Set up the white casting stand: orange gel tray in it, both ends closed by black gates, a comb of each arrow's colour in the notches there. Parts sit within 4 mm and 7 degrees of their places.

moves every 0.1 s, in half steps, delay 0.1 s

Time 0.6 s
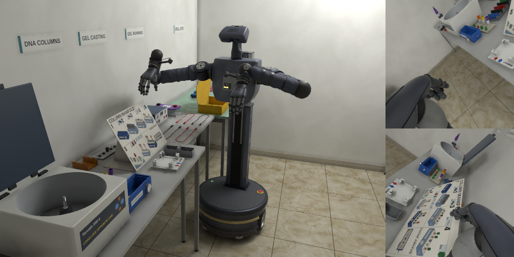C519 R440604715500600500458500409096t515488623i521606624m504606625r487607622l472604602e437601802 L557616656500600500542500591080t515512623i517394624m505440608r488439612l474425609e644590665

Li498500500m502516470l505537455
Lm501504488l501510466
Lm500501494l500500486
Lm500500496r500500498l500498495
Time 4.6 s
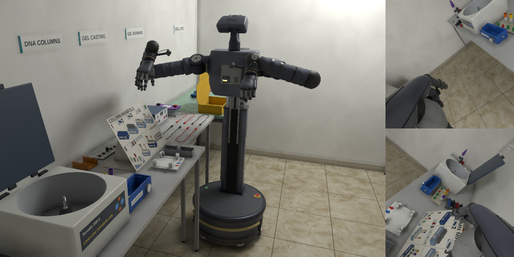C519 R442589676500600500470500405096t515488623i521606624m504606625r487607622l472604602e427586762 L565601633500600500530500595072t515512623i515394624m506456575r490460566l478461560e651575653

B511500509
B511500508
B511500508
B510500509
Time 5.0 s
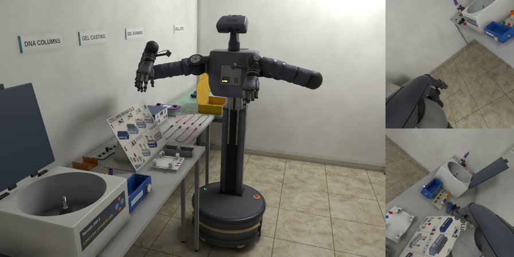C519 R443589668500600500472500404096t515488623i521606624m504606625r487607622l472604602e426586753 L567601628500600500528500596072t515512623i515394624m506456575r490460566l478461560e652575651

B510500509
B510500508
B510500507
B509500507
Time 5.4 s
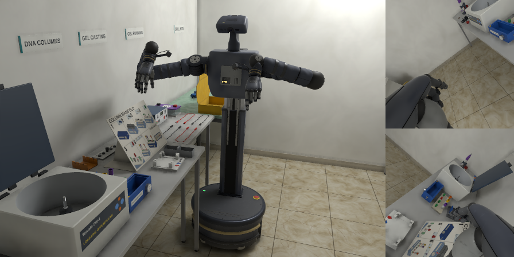C519 R444589661500600500475500403096t515488623i521606624m504606625r487607622l472604602e425586746 L569601624500600500525500597072t515512623i515394624m506456575r490460566l478461560e653575649

B508500507
B507500507
B507500506
B507500505
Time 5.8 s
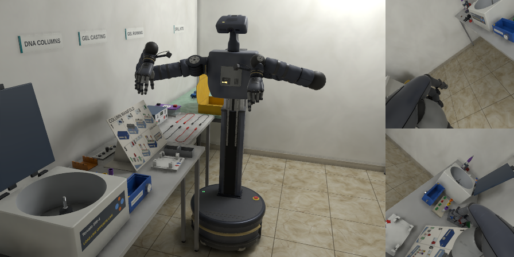C519 R445589655500600500477500403096t515488623i521606624m504606625r487607622l472604602e425586740 L571601621500600500523500597072t515512623i515394624m506456575r490460566l478461560e655575647

B506500504
B505500504
B504500503
B503500502
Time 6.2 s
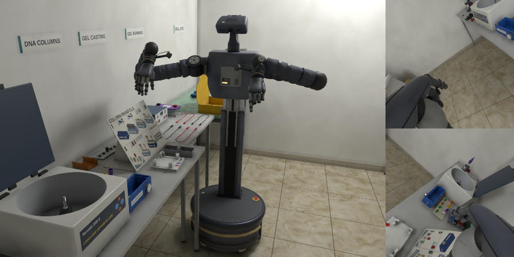C519 R446589651500600500478500402096t515488623i521606624m504606625r487607622l472604602e424586736 L572601618500600500522500598072t515512623i515394624m506456575r490460566l478461560e655575646

B501500502
hold
hold
hold
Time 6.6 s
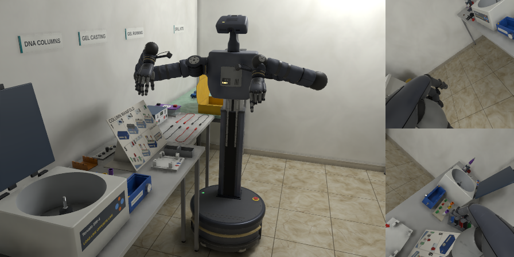C519 R446589651500600500478500402096t515488623i521606624m504606625r487607622l472604602e424586735 L572601618500600500522500598072t515512623i515394624m506456575r490460566l478461560e656575646

hold
hold
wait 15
B500500504
B500500516
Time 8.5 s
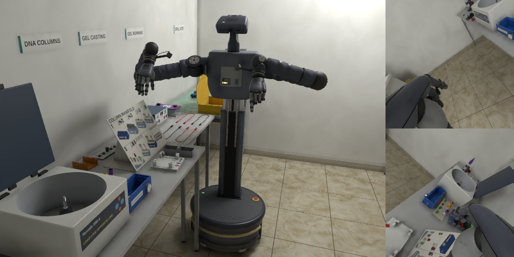C519 R446589651500600500478500402096t515488623i521606624m504606625r487607622l472604602e424586735 L572601618500600500522500598072t515512623i515394624m506456575r490460566l478461560e656575647

B500500534
R505500498 L504500499 B500500550
B500500561
R505498498 L506500500 B500500566
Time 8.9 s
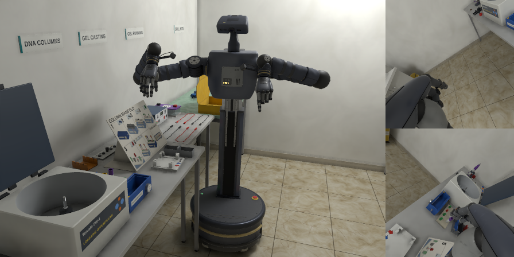C519 R458589638500600500489500401096t515488623i521606624m504606625r487607622l472604602e427586716 L587601620500600500510500599072t515512623i515394624m506456575r490460566l478461560e669575660

B500500566
B500500560
B500500550
B500500536
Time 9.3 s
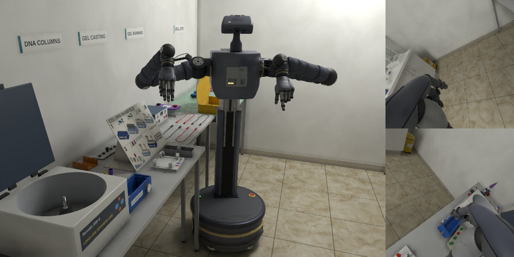C519 R481589619500600500509500400096t515488623i521606624m504606625r487607622l472604602e435586691 L611601627500600500491500600072t515512623i515394624m506456575r490460566l478461560e683575681

R497500501 L498500499 B500500519
L496500499
R495500502 B500500500
B500500501
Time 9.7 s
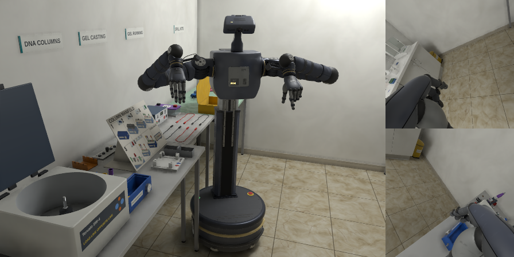C519 R487589615500600500514500401096t515488623i521606624m504606625r487607622l472604602e437586687 L617601629500600500486500599072t515512623i515394624m506456575r490460566l478461560e685575685

B500500504
L502500501 B500500507
B500500509
B500500509
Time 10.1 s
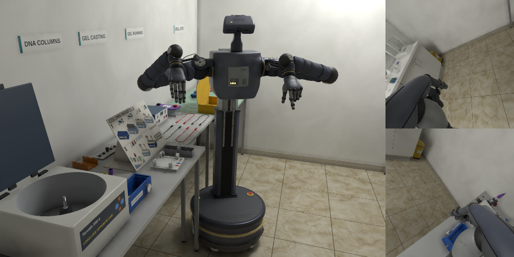C519 R489589615500600500515500401096t515488623i521606624m504606625r487607622l472604602e438586685 L619601630500600500485500599072t515512623i515394624m506456575r490460566l478461560e686575687

B500500510
B500500511
R500500500 L500500500 B500500513
B500500514
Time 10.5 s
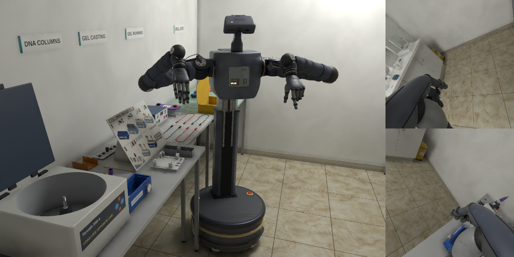C519 R493589612500600500518500402096t515488623i521606624m504606625r487607622l472604602e440586681 L622601632500600500482500598072t515512623i515394624m506456575r490460566l478461560e688575691

B500500515
B500500515
B500500516
B500500517
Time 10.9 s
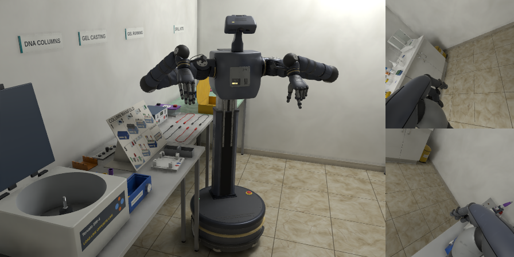C519 R499589609500600500523500403096t515488623i521606624m504606625r487607622l472604602e444586675 L627601635500600500477500597072t515512623i515394624m506456575r490460566l478461560e691575697

B500500517
B500500517
B500500518
B500500518
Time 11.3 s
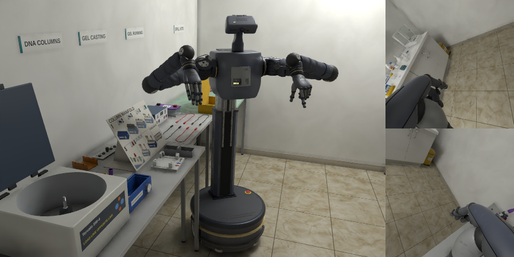C519 R507589606500600500528500404096t515488623i521606624m504606625r487607622l472604602e448586669 L633601638500600500472500596072t515512623i515394624m506456575r490460566l478461560e693575704

B500500518
B500500517
B500500517
B500500516
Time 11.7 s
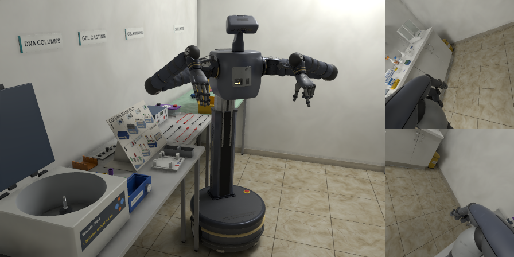C519 R514589603500600500533500406096t515488623i521606624m504606625r487607622l472604602e452586663 L639601642500600500467500594072t515512623i515394624m506456575r490460566l478461560e695575710

B500500516
B500500515
B500500514
B500500513
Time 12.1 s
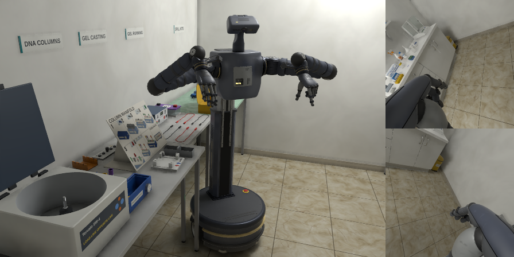C519 R521589601500600500537500407096t515488623i521606624m504606625r487607622l472604602e456586658 L644601646500600500463500593072t515512623i515394624m506456575r490460566l478461560e697575717

B500500512
B500500511
B500500510
B500500509
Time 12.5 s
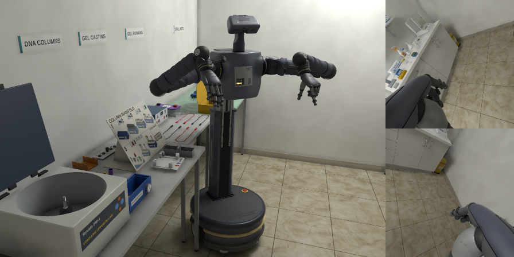C519 R526589600500600500541500409096t515488623i521606624m504606625r487607622l472604602e459586654 L647601649500600500459500591072t515512623i515394624m506456575r490460566l478461560e698575721

B500500507
B500500505
B500500504
hold
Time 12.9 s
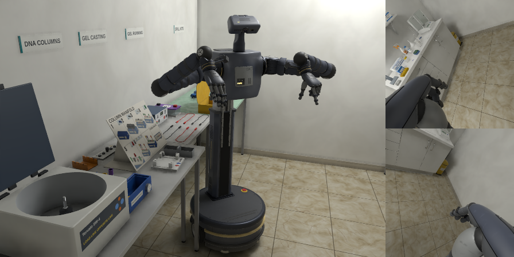C519 R529589599500600500542500409096t515488623i521606624m504606625r487607622l472604602e461586652 L649601650500600500458500591072t515512623i515394624m506456575r490460566l478461560e698575723

hold
hold
hold
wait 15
B500500494
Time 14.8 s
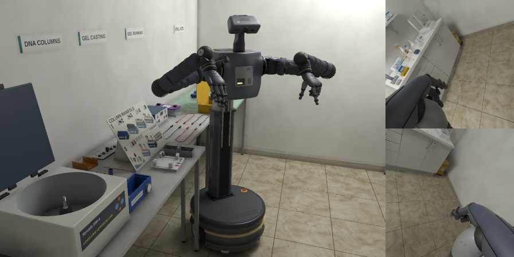C519 R530589599500600500543500409096t515488623i521606624m504606625r487607622l472604602e461586652 L649601650500600500457500591072t515512623i515394624m506456575r490460566l478461560e698575724

B500500484
B500500472
R496500501 L496500499 B500500461
B500500451
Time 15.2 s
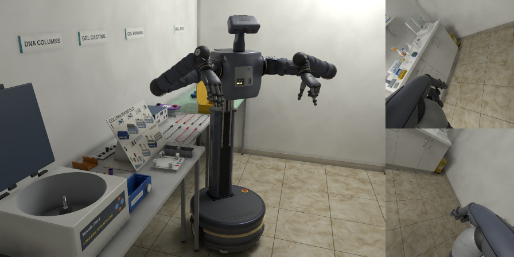C519 R521589601500600500537500407096t515488623i521606624m504606625r487607622l472604602e454586660 L644601646500600500463500593072t515512623i515394624m506456575r490460566l478461560e696575714

R496500501 B500500442
L498498499 B500500435
B500500429
B500500426
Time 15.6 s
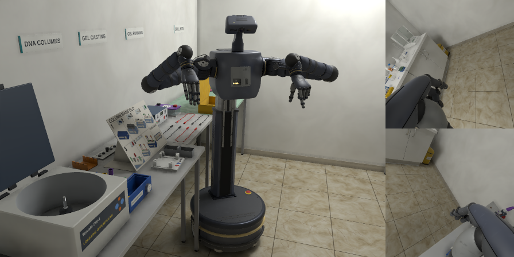C519 R495589611500600500520500402096t515488623i521606624m504606625r487607622l472604602e439586683 L624601633500600500480500598072t515512623i515394624m506456575r490460566l478461560e687575688

L497500501 B500500423
R499500502 B500500422
B500500422
B500500425
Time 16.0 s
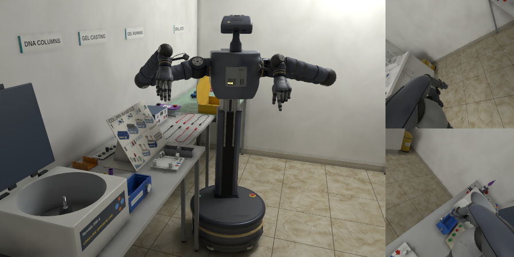C519 R465589631500600500497500400096t515488623i521606624m504606625r487607622l472604602e427586715 L595601622500600500503500600072t515512623i515394624m506456575r490460566l478461560e670575661

B500500430
B500500436
B500500443
B500500452
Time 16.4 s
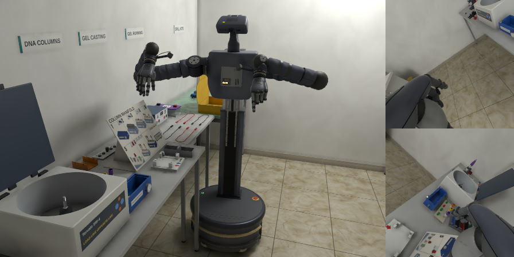C519 R443589654500600500476500403096t515488623i521606624m504606625r487607622l472604602e424586742 L569601618500600500524500597072t515512623i515394624m506456575r490460566l478461560e651575642

L503500499 B500500462
R503498499 L504500499 B500500473
R503498497 B500500484
R504500495 L504500499 B498500496
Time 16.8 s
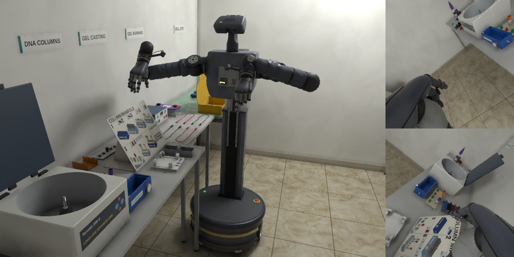C519 R434589667500600500466500406096t515488623i521606624m504606625r487607622l472604602e424586754 L555601619500600500534500594072t515512623i515394624m506456575r490460566l478461560e641575635

B490500512
B477499530
L506496506 B464498547
R509492510 B454498558
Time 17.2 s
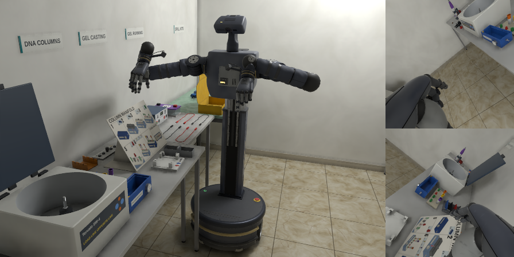C519 R440590665501600501471501404096t515488623i521606624m504606625r487607622l472604602e426586751 L564601623500600501529499596072t515512623i515394624m506456575r490460566l478461560e653575650

L507496509 B449497563
R501498503 B449497564
L498500499 B454497558
B463498546
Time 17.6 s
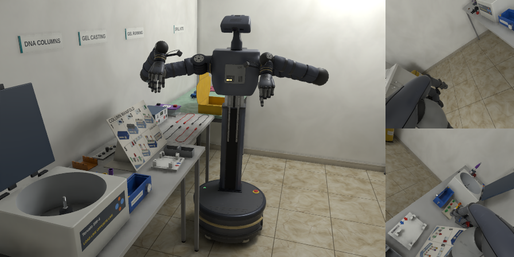C519 R465589665500600500490500401096t515488623i521606624m504606625r487607622l472604602e434586745 L594601648500600500510500599072t515512623i515394624m506456575r490460566l478461560e676575690

B475499531
R497502497 L496502494 B489500513
R495504496 L494504492 B501500507
B511500515
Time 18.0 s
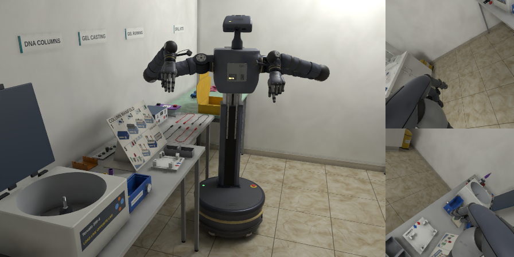C519 R474588667500600500498500400096t515488623i521606624m504606625r487607622l472604602e436586744 L605600660500600500503500600072t515512623i515394624m506456575r490460566l478461560e681575702

B518500531
R506500494 B525501545
L509500499 B531501555
B536502562
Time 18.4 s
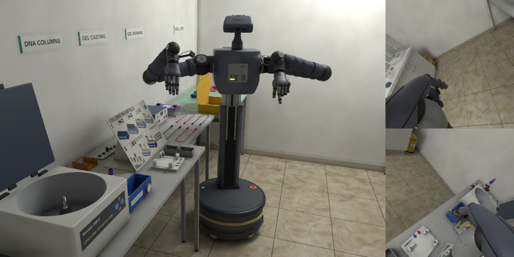C519 R486589649500600500507500400096t515488623i521606624m504606625r487607622l472604602e442586718 L616601654500600500493500600072t515512623i515394624m506456575r490460566l478461560e690575706

R501502496 B540502569
B544503574
B545503576
B545503577
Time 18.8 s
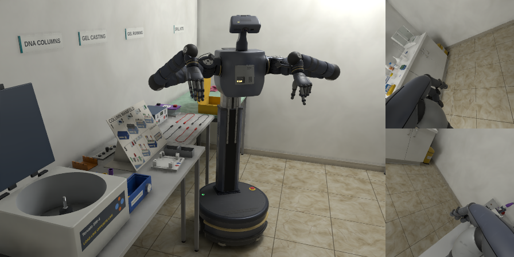C519 R517589616500600500528500404096t515488623i521606624m504606625r487607622l472604602e461586673 L644600649500600500472500596072t515512623i515394624m506456575r490460566l478461560e706575715

B544503575
B542503571
B538503564
B533502555
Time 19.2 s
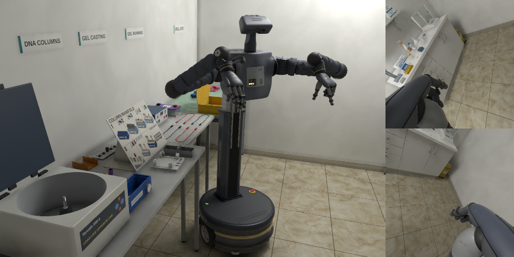C519 R558589589500600500549500413096t515488623i521606624m504606625r487607622l472604602e489586634 L674601649500600500451500587072t515512623i515394624m506456575r490460566l478461560e719575727

B528502544
B521501533
R495498502 B513501522
L495498502 B506501509
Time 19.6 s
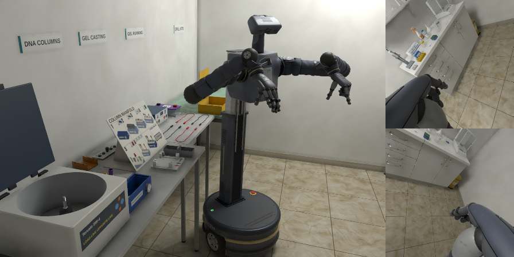C519 R583589578500600500559500419096t515488623i521606624m504606625r487607622l472604602e506586616 L691601652500600500441500581072t515512623i515394624m506456575r490460566l478461560e724575734

R492498504 L493498502 B503501499
R492498504 B506501492
B511500486
B517500479
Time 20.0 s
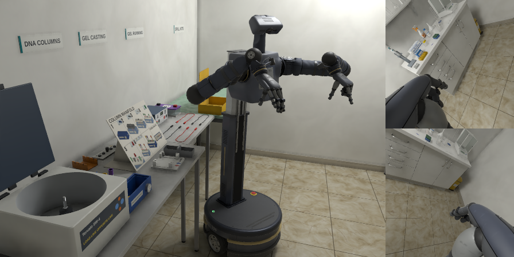C519 R583589577500600500559500419096t515488623i521606624m504606625r487607622l472604602e505586616 L691600651500600500441500581072t515512623i515394624m506456575r490460566l478461560e726575729

B522500473
L499500496 B528500468
R498500499 B532499462
L499500497 B536499456
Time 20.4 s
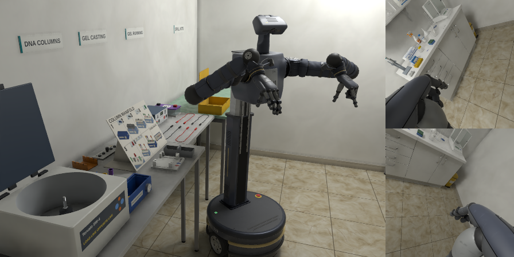C519 R577589569500600500552500415096t515488623i521606624m504606625r487607622l472604602e502586614 L690601634500600500448500585072t515512623i515394624m506456575r490460566l478461560e732575707

B541499452
R499502497 B545498448
B549497441
B553497438
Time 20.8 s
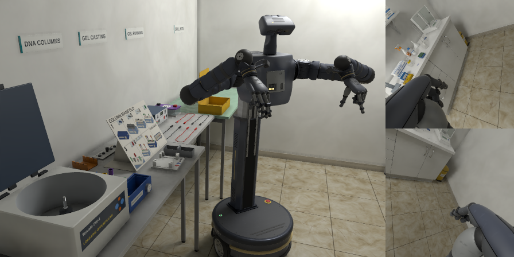C519 R564589557500600500539500408096t515488623i521606624m504606625r487607622l472604602e495586613 L685601604500600500461500592072t515512623i515394624m506456575r490460566l478461560e737575670

B557497436
L497500497 B560496431
B563495426
B565495425
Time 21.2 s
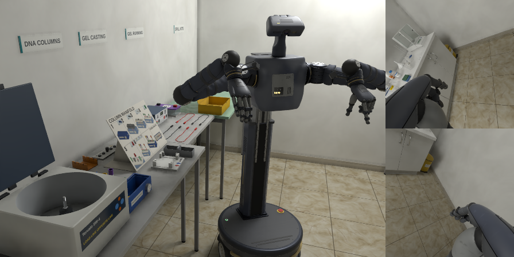C519 R543589544500600500520500402096t515488623i521606624m504606625r487607622l472604602e487586612 L671601566500600500480500598072t515512623i515394624m506456575r490460566l478461560e735575618

B568495425
R497500501 B570494423
R497500501 B571494420
B572494420
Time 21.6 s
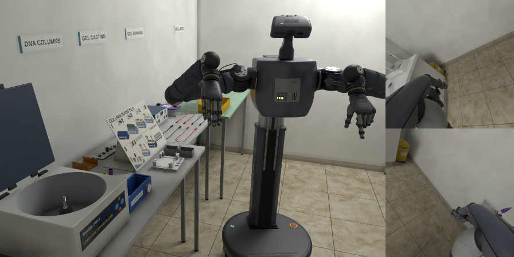C519 R515589534500600500497500400096t515488623i521606624m504606625r487607622l472604602e477586614 L645601525500600500503500600072t515512623i515394624m506456575r490460566l478461560e719575560

B574494420
B575494418
B575493418
B574493418
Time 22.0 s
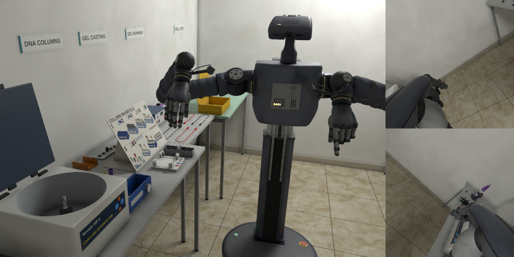C519 R484589530500600500472500404096t515488623i521606624m504606625r487607622l472604602e467586617 L608601489500600500528500596072t515512623i515394624m506456575r490460566l478461560e688575504

B573494420
B573494422
B572494421
B570494422
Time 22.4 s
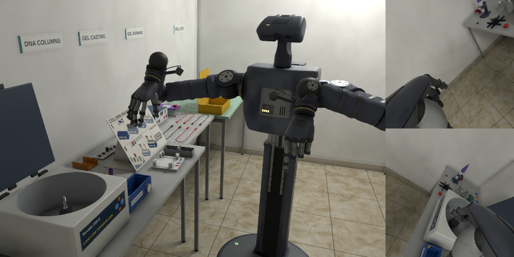C519 R453589535500600500449500414096t515488623i521606624m504606625r487607622l472604602e458586623 L562601464500600500551500586072t515512623i515394624m506456575r490460566l478461560e644575459

B568494425
B566494428
B564495431
B561495436
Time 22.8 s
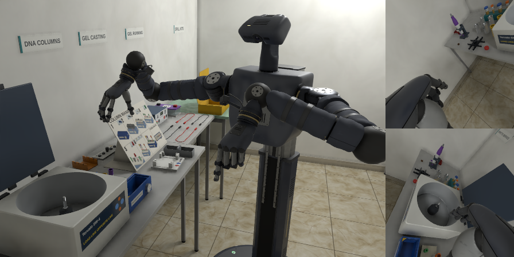C519 R426589546500600500430500429096t515488623i521606624m504606625r487607622l472604602e452586630 L516601451500600500570500571072t515512623i515394624m506456575r490460566l478461560e595575428

B557496439
R502500501 B554496443
L503498503 B551497448
B547497452
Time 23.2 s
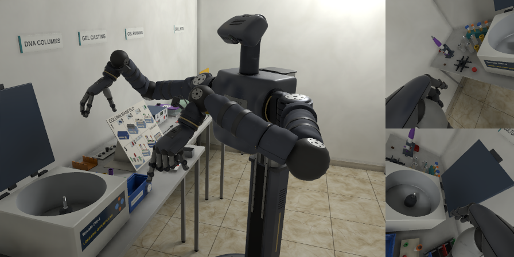C519 R406589560500600500417500444096t515488623i521606624m504606625r487607622l472604602e448586637 L475601449500600500583500556072t515512623i515394624m506456575r490460566l478461560e550575411

B542497457
R502498501 B537498462
R502498501 L504498501 B533498469
B529499474
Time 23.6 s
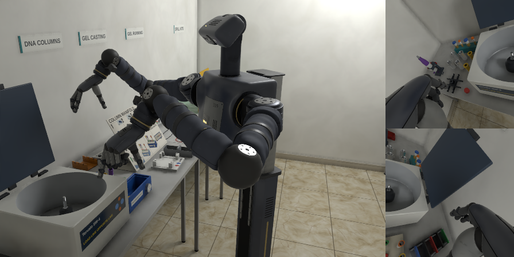C519 R393589572500600500410500456096t515488623i521606624m504606625r487607622l472604602e446586643 L446601453500600500590500544072t515512623i515394624m506456575r490460566l478461560e517575405

B524499479
B519499485
R503498499 L505498498 B514499489
L504498499 B509500494
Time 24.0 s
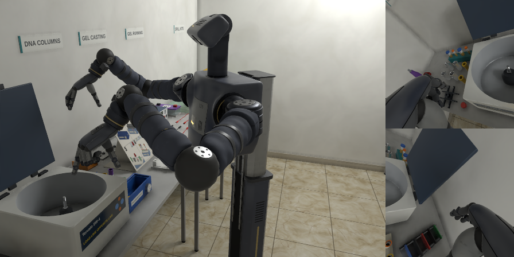C519 R387589579500600500407500463096t515488623i521606624m504606625r487607622l472604602e444586644 L431601456500600500593500537072t515512623i515394624m506456575r490460566l478461560e500575403

B504500497
B501500495
B499500489
B499500481
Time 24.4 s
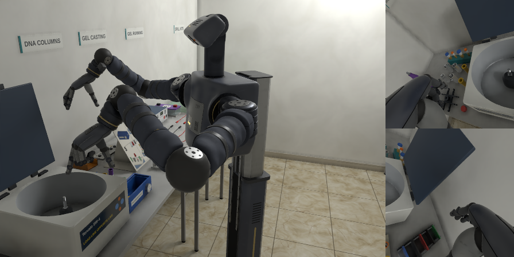C519 R386589579500600500407500464096t515488623i521606624m504606625r487607622l472604602e444586645 L429601456500600500593500536072t515512623i515394624m506456575r490460566l478461560e498575403

B500500474
B500500467
R499500502 B500500462
L499500502 B500500456
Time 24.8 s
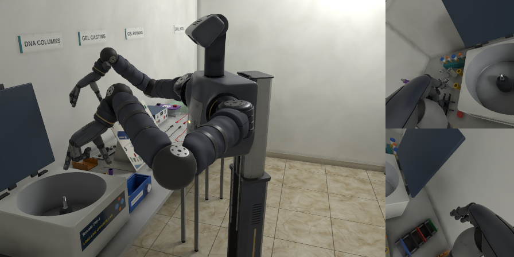C519 R390589591500600500404500471096t515488623i521606624m504606625r487607622l472604602e455586653 L423601465500600500596500529072t515512623i515394624m506456575r490460566l478461560e486575407

R504500501 B500500450
B500500444
R501500503 B500500439
B499500435
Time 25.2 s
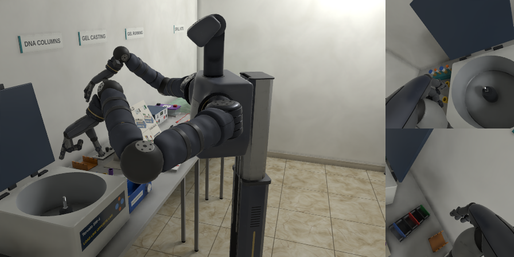C519 R401589613500600500401500487096t515488623i521606624m504606625r487607622l472604602e476586664 L413601483500600500599500513072t515512623i515394624m506456575r490460566l478461560e465575416

B499499431
L502498501 B499499426
B500499423
R501500503 B500499420
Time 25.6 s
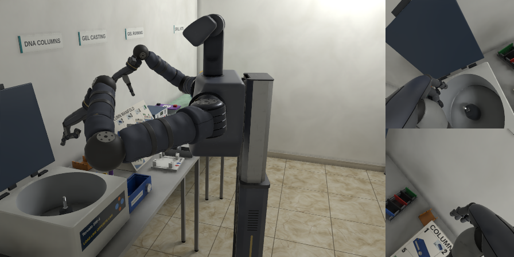C519 R420589639500600500400500508096t515488623i521606624m504606625r487607622l472604602e505586673 L405601510500600500600500492072t515512623i515394624m506456575r490460566l478461560e440575434

B499499418
B499499417
B499499416
B499499416
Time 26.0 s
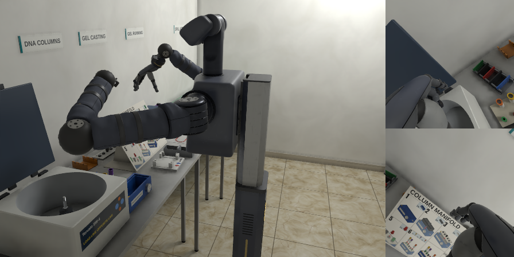C519 R450589664500600500406500533096t515488623i521606624m504606625r487607622l472604602e541586675 L402601542500600500594500467072t515512623i515394624m506456575r490460566l478461560e418575460

B499499417
B499499417
B499499419
B499499422
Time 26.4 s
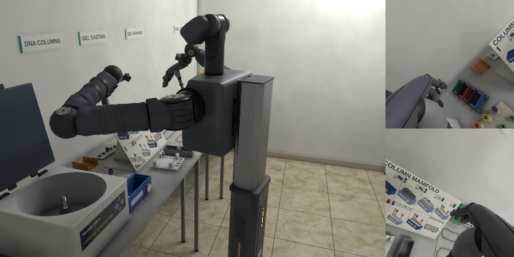C519 R484589680500600500417500555096t515488623i521606624m504606625r487607622l472604602e575586669 L408601574500600500583500445072t515512623i515394624m506456575r490460566l478461560e403575490

B499499425
B499499429
B499499433
R498500499 B499499438
